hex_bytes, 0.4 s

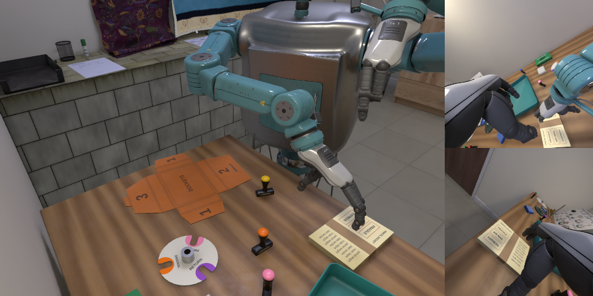R 211 456 491, 1 100 -2, 61 -2 -79, 96, tips 15 -25 116, 21 118 116, 4 118 118. L 249 228 499, 0 100 0, 51 0 86, 47, tips 15 -4 124, 15 -90 125, 6 -44 74. Base. Camera 1339, -1 53 85, 100 3 0

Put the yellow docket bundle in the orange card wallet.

80080080080080080000080080080080080080080080080080080080080080080081F80080080080080080080080080081387F7FF
